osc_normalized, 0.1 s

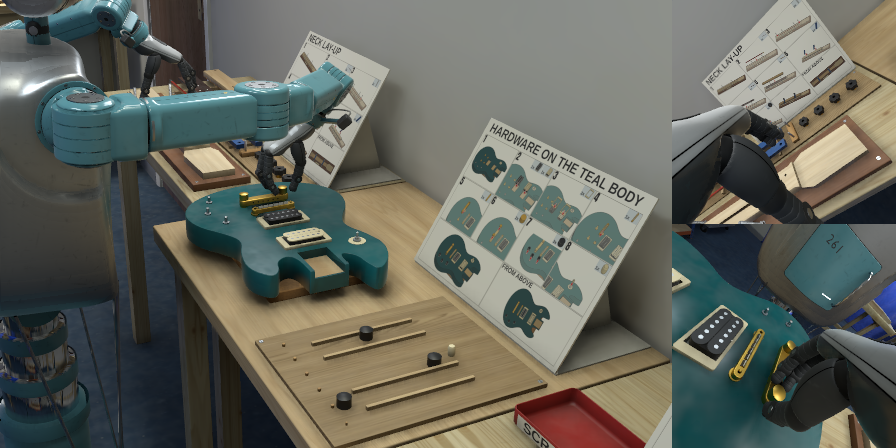R 503 -59 944, 1 -1 -100, -97 25 -1, 22, tips 15 28 124, 24 65 125, 7 65 125. L 420 318 1049, 0 0 -100, -100 0 0, 96, tips 15 12 123, 21 -106 124, 4 -106 125. Base. Camera -293 -1509 1612, 49 77 -41, 85 -53 1

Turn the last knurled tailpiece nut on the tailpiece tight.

[0.001, 0.002, 0.000, 0.000, 0.000, 0.000, 0.75, 0.000, 0.000, 0.000, 0.000, 0.000, 0.000, 0.000, 0.000, 0.000, 0.000, 0.000, 0.000, 0.000, 0.000, 0.000, -1.00, 0.000, 0.000, 0.000, 0.000, 0.000, 0.000, 0.000, 0.000, 0.000, 0.000, 0.000, 0.000]
